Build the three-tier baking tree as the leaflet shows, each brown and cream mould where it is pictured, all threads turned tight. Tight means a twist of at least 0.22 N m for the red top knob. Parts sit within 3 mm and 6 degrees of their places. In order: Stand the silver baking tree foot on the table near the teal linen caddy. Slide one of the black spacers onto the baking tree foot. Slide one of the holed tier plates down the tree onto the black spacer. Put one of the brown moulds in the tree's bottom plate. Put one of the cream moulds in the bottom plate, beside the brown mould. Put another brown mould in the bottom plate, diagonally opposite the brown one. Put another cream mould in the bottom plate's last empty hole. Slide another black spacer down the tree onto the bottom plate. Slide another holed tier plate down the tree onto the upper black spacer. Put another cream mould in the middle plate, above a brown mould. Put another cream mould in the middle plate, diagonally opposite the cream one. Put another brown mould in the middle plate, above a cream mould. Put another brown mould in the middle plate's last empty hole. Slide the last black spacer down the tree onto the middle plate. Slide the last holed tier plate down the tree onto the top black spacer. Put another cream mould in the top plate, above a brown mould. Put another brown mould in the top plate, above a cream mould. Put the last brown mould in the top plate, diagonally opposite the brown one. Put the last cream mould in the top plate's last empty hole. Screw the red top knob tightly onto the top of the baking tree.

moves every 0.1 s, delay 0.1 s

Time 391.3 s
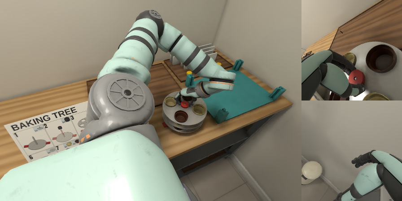C549 R645557145500600500592500539080t513490603i518589604m503590605e564547111 L536622353500600500586500450032t513483604i517439605m503438605e497543363 E567548

L499500500500530500500t500498500i500501500m501500500
L498499500500510500500t500499500i500499500m500499500
Lt499501500i500498500m500498500
L499500501t499501500i500498500m500497500
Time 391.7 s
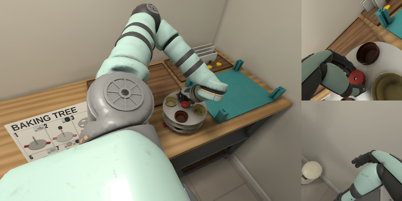C549 R645557145500600500592500539080t513490603i518589604m503590605e565547111 L536622352500600500553500415033t514484605i517438606m504438605e495540363 E567548

Lt499502500i500497500m500497500
Lt500503500i500497500m500497500
hold
hold
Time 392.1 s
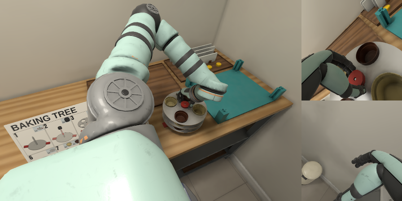C549 R645557145500600500592500539080t513490603i518589604m503590605e565547111 L536622352500600500554500416039t513486605i517435606m503435605e494540363 E567548

hold
hold
hold
L499494500
L498490499500496500500t499500500
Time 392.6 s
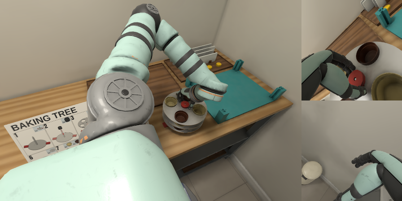C549 R645557145500600500592500539080t513490603i518589604m503590605e565547111 L536622352500600500554500416041t513488605i517434606m503434605e494540363 E567548

L498492500500477500500
L499497500500457500500
L499499500500449500500
L499499501500447500500
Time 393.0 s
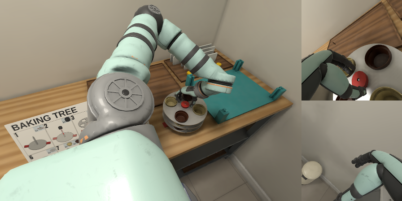C549 R645557145500600500592500539080t513490603i518589604m503590605e565547111 L536620352500600500585500447041t512488605i517434606m503434605e497541363 E567548

L498499500500447500500
L497499500500447499500
L498499500500448499500
L498499500499448499500
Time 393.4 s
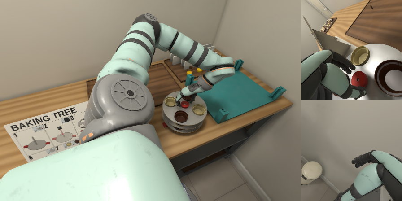C549 R645557145500600500592500539080t513490603i518589604m503590605e564547111 L535620352500600501597500526041t512488605i517434606m503434605e494546363 E567548

L498499500499447500500
L498499500500447500500
L499500500500448499500
L499499500500448499500
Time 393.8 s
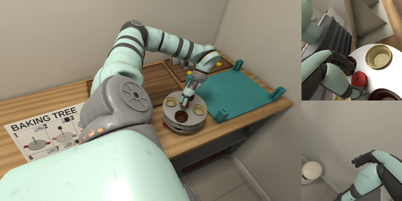C549 R645557145500600500592500539080t513490603i518589604m503590605e565547111 L535620352499600500548500588041t512488605i517434606m503434605e484551364 E567548

L498499500500447499500
L498500499500450499500t500497500i501503500m500503500
L499503499500469499500i500502500m500501500
L499506500t501493499i500505500m500502500
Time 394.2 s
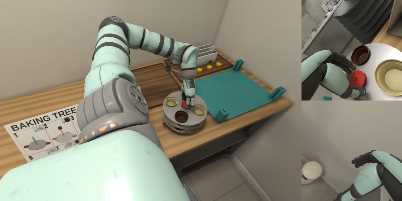C549 R645557145500600500592500539080t513490603i518589604m503590605e565547111 L536620352499600500475500597039t512487605i518435606m503435605e470547362 E567548

L499505500t500496500i500503500m500503500
Lt500495499i500504499
Lt500492498i500506498m500503499
L499499500500504499500i500506499
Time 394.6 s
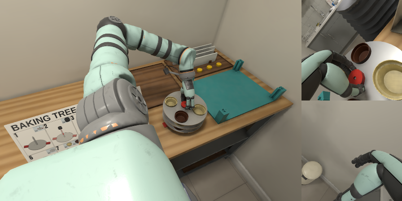C549 R645557145500600500592500539080t513490603i518589604m503590605e565547111 L535622352500600500472500596032t513483604i518438605m503438605e468547362 E567548

L499499500500523499500t500491498i500507499m500503499
L499499500500543500500t500492499
L500499500501551501500t500491499m500503500
L500499500501553500500t501489498i499507499m500503500
